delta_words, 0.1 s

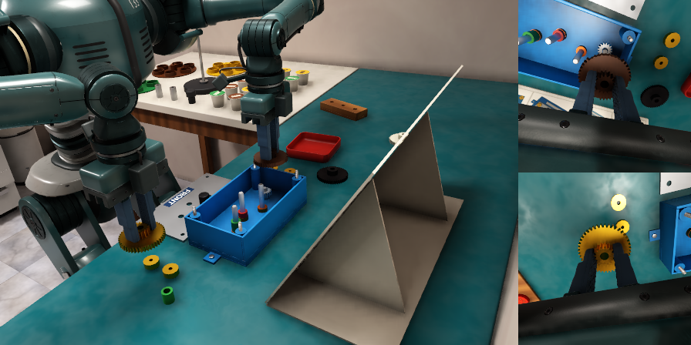R -200 367 517, -1 100 1, 54 0 84, 23. L -5 365 744, 0 100 -1, 46 1 89, 23. Base. Camera 487, -3 49 87, 100 7 0

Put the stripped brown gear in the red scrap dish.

R up 1 tipaway 0 close 8 L right 23 away 48 ccw 2 close 4 B500500500
